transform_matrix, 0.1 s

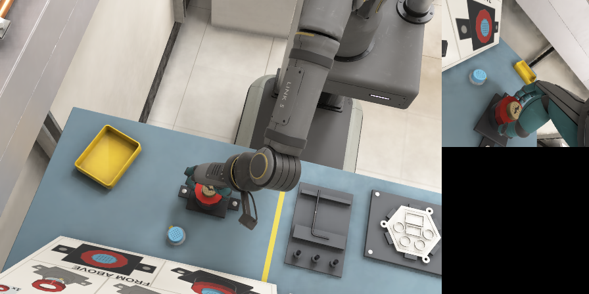R 513 -201 47, 0 0 -100, -16 -99 0, 48, tips 12 8 105, 18 69 105, 3 68 105. Base. Camera 815 -124 929, -41 -8 -91, -24 97 2
matrix: 0.987 -0.160 -0.004 0.513 -0.160 -0.987 0.000 -0.201 -0.004 0.001 -1.000 0.047; gripper: 0.048; thumb: 0.012 0.008 0.105; index: 0.018 0.069 0.105; middle: 0.003 0.068 0.105
base: 0.000 0.000 0.000

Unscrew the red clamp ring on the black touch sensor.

matrix: 0.877 0.481 0.002 0.513 0.481 -0.877 0.004 -0.200 0.004 -0.003 -1.000 0.048; gripper: 0.034; thumb: 0.014 0.022 0.103; index: 0.017 0.061 0.104; middle: 0.004 0.063 0.104
